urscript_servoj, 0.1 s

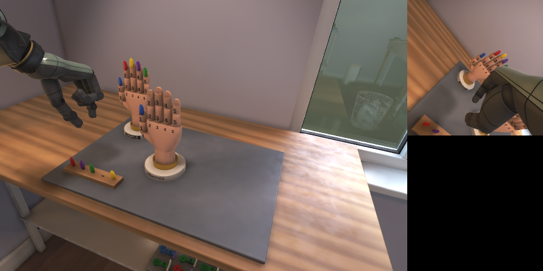R joints -16 8 117 -20 -86 2, 602 78 920, 8 -25 -97, 100 6 6, 14, tips 20 33 148, 20 80 150, 8 52 89, -13 49 79. Torso joints 656. Base. Camera 220 -391 1206, 80 32 -52, 40 -91 6
servoj([-0.2769, 0.1450, 2.0383, -0.3463, -1.5086, 0.0411])
rq_move(225)
set_thumb([0.020, 0.033, 0.148])
set_index([0.020, 0.080, 0.150])
set_middle([0.008, 0.052, 0.089])
set_ring([-0.013, 0.049, 0.079])
set_torso([0.656])
set_base([0.000, 0.000, 0.0000])

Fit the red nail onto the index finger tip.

servoj([-0.4193, 0.0787, 1.9630, -0.5412, -1.4614, 0.2672])
set_thumb([0.020, 0.033, 0.149])
set_middle([0.008, 0.052, 0.090])
set_base([0.000, 0.000, 0.0001])
